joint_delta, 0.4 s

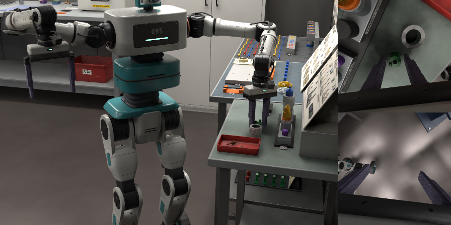R joints 11 105 5 103 108 -102 14, 342 -487 246, 0 0 -100, 0 -100 0, 128. L joints 85 53 -96 95 86 -80 39, 481 287 23, 0 0 -100, -7 -100 0, 48. Torso joints 389. Base. Camera 1883 -815 771, -83 42 -37, 45 89 -1

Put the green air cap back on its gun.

L498499500499498502501460 B500500500
